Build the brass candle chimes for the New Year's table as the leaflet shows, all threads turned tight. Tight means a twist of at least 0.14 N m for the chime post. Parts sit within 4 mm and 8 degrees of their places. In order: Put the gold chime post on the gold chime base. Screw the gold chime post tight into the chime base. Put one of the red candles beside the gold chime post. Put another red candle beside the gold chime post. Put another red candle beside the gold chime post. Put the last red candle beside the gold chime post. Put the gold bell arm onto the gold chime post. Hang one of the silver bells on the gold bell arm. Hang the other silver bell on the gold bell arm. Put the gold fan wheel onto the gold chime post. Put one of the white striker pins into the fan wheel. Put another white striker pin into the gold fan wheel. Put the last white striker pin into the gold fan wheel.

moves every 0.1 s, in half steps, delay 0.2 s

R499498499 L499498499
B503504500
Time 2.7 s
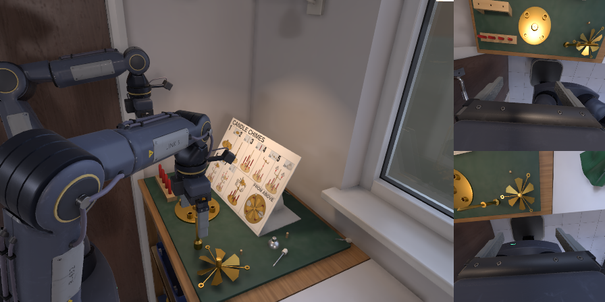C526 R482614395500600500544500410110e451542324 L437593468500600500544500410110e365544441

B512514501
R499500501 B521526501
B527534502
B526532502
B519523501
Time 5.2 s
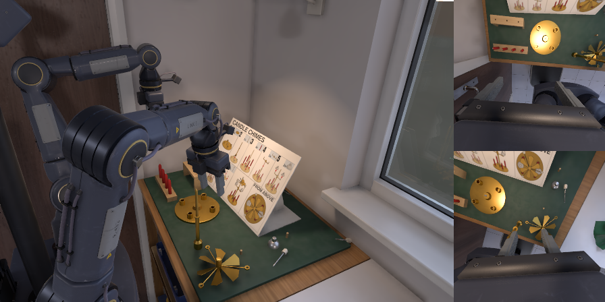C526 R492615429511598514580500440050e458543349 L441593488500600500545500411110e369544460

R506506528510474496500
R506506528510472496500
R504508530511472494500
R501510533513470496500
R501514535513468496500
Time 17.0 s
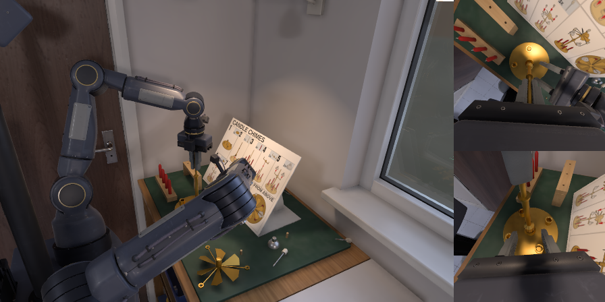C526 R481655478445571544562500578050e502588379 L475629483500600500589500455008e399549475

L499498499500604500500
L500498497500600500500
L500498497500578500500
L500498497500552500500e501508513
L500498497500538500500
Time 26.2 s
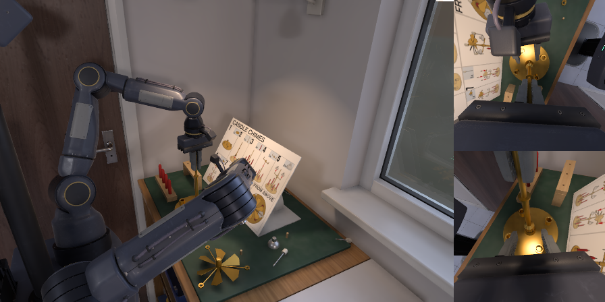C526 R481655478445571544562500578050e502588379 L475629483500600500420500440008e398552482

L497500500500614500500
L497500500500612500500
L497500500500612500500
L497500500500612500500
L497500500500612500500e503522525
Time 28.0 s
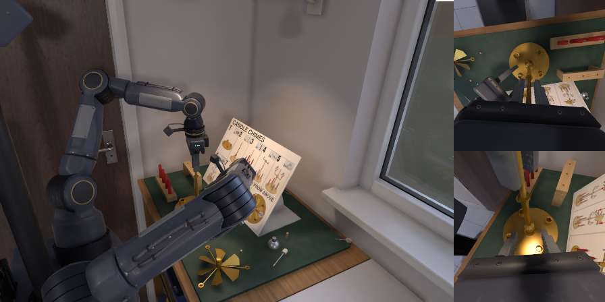C526 R481656478445571544562500578050e502588379 L474630483500600500475500597020e397559491

L499498499501398499500
L497498497501386499500
L497498497500386500500
L500498497500388500500
L500498497500388500500
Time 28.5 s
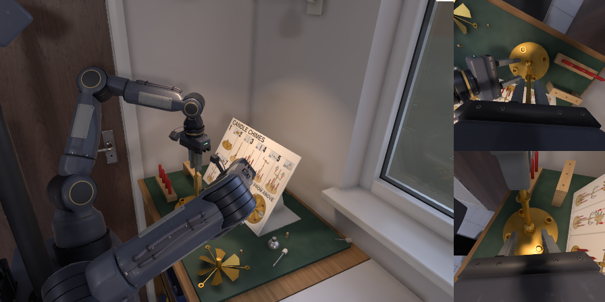C526 R481655478445571544562500578050e502588379 L474630483500600500422500562020e397556487

L499498499500388500500
L499498499500386500500
L499498499500386500500e506494492
L497498497500386500500
L497498497500384500500
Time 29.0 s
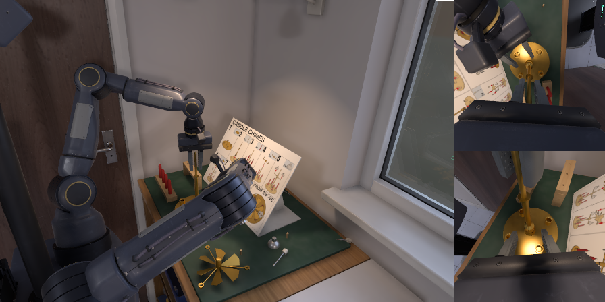C526 R481655478445571544562500578050e502588379 L475630483500600500403500475020e398553482

L500498497500390500500
L500498497500388500500
L499498499500388500500
L499498499500386500500
L499500499500386500500
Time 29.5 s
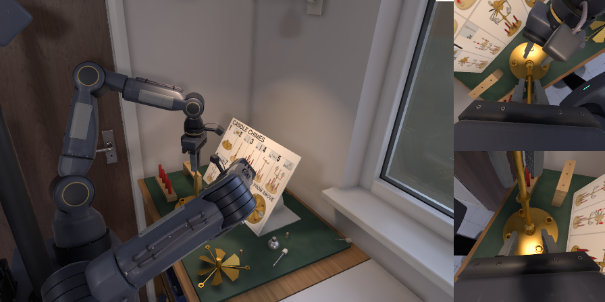C526 R481655478445571544562500578050e502588379 L475630483500600500472500404020e399551479

L500498497500388500500
L499498496500388500500
L497498497500388500500e503498494
L499500499500386500500
L499500499500386500500
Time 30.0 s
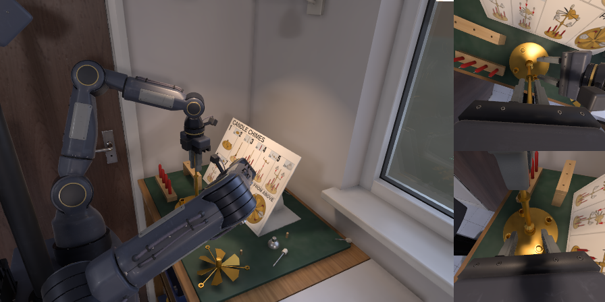C526 R481655478445571544562500578050e502588379 L475629483500600500575500434020e399549475

L500498497500386500500
L497498497500388500500
L499498499501386499500
L499498499500388500500
L499498499500388500500
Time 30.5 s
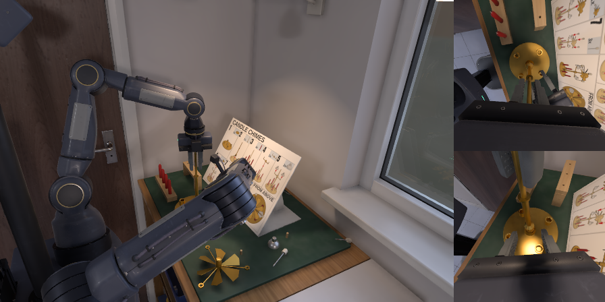C526 R481655478445571544562500578050e502588379 L475630483500600499595500532020e400548473

L499498499500386500500
L499498496500410500500
L500498497500456500500
hold
hold
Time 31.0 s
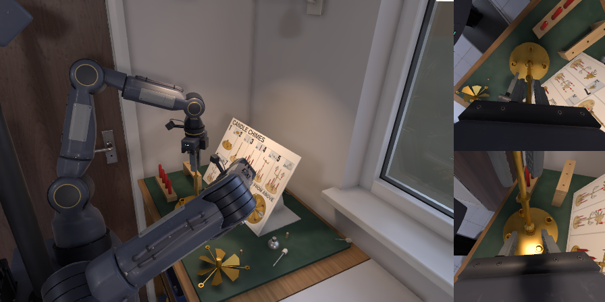C526 R481655478445571544562500578050e502588379 L475630483500600500533500594020e401547470

L497498497501500501480
hold
hold
hold
hold
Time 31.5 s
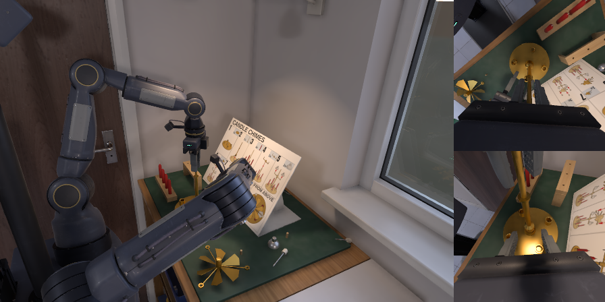C526 R481655478445571544562500578050e502588379 L474629483499600500522500598018e401547469

hold
L499500499501526499500
L499500499500570500500
L499500499500600500500e497508517
L499500499499610499500
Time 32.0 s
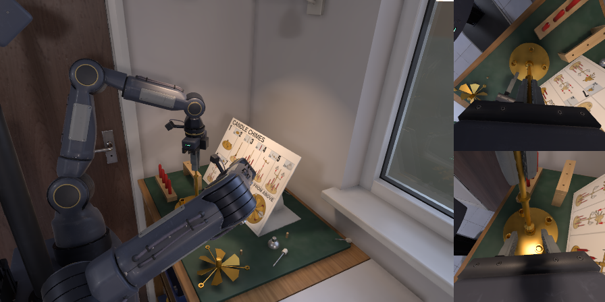C526 R481655478445571544562500578050e502588379 L474629483499600500535500594008e401547470

L499500499499614499500
L499500499500614500500
L499500499500612500500
L499500499500614500500
L497500497500612500500
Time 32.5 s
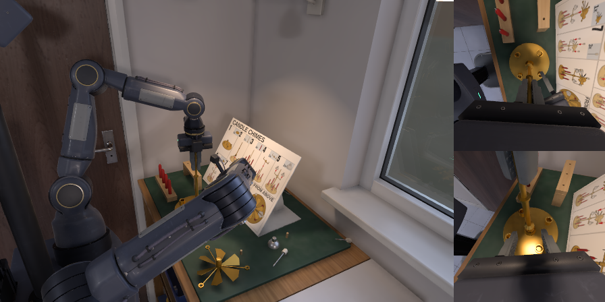C526 R481655478445571544562500578050e502588379 L475630483500600500598500519008e400548473

L497500497500612500500
L497500497499614501500
L497500497499612501500
L497500497499612501500
L496500499501616501500e500510520
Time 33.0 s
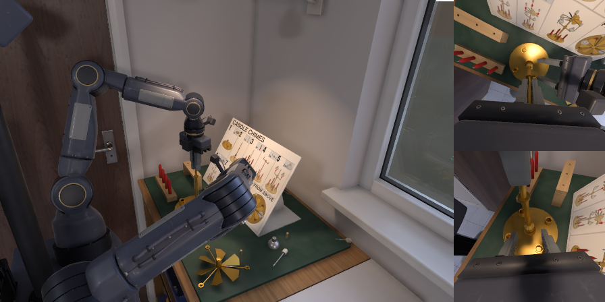C526 R481655478445571544562500578050e502588379 L475630483500600500567500426008e399549475

L496500499501612501500
L497500500500612503500
L497500500501614501500
L496500499501612501500
L497500500501614501500
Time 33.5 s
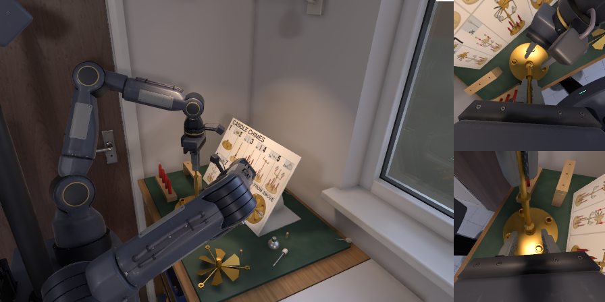C526 R481655478445571544562500578050e502588379 L475630483500600500470500404008e398551479

L497500500501612501500
L497500500501614501500
L497500500501612501500
L497500500503612500500e500516523
L497500500503612500500
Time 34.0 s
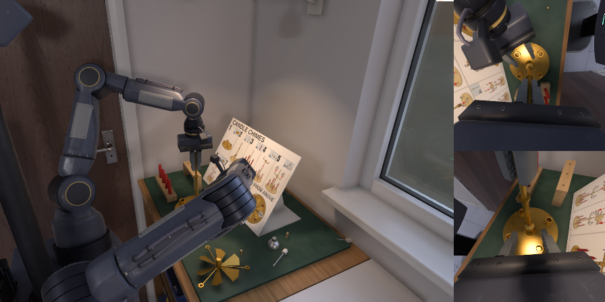C526 R481655478445571544562500578050e502588379 L475630483500600499405500468008e398553483

L497500500500612500500
L497500500500612500500
L499500499501596499500
L499500499501566499500
L500500500500548500500
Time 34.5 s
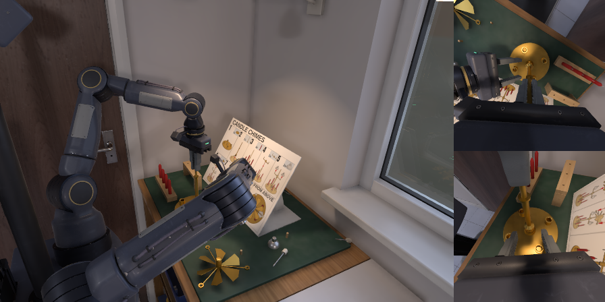C526 R481655478445571544562500578050e502588379 L475630483500600500430500571008e397557488

L500500500500538500500
L499500499501536499500
L499500499501538499500
L499500499500528500500
L499500499500514500500
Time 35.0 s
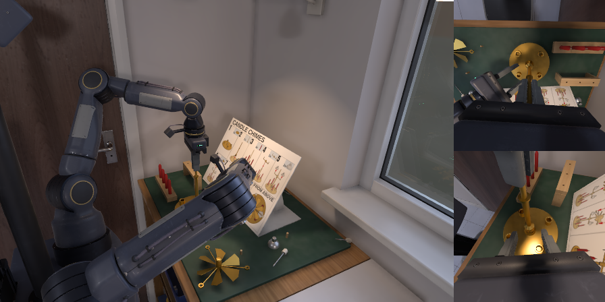C526 R481655478445571544562500578050e502588379 L474630483500600500462500593008e397559490

hold
hold
L499500499500500500512
hold
hold
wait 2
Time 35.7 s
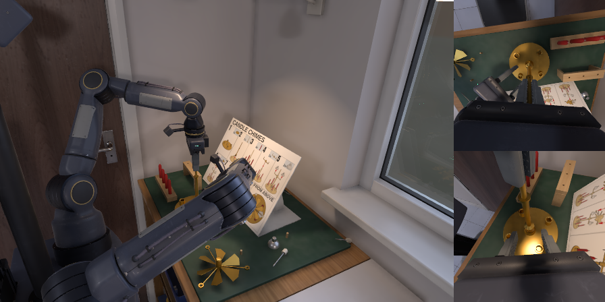C526 R481655478445571544562500578050e502588379 L474630483500600500475500597008e397559491

hold
L500498497501492499500
L500498497501454499500
L499498499500412500500
L497498497500392500500
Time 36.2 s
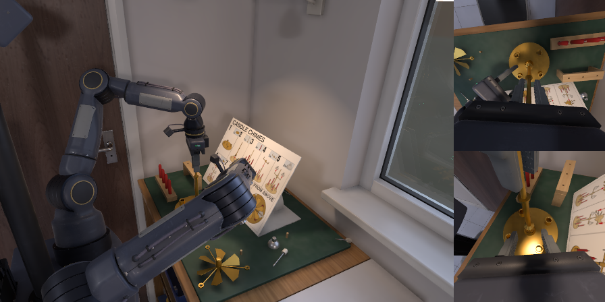C526 R481655478445571544562500578050e502588379 L475630483500600500469500595020e397559491

L499498499500388500500e504490487
L499498496500388500500
L499498499500386500500
L499498499500386500500
L500498497500386500500
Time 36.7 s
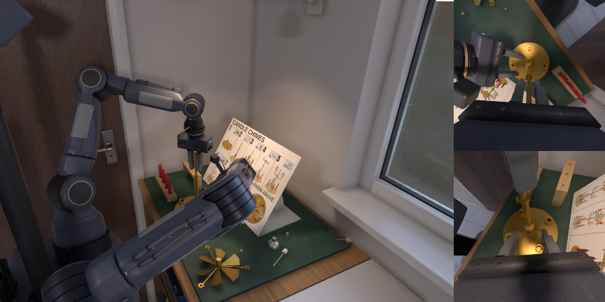C526 R481655478445571544562500578050e502588379 L474630483500600500404500527020e398556486

L499498496500388500500
L499498499501388501500
L499498499500386500500
L499498499501388499500
L497498497500386500500
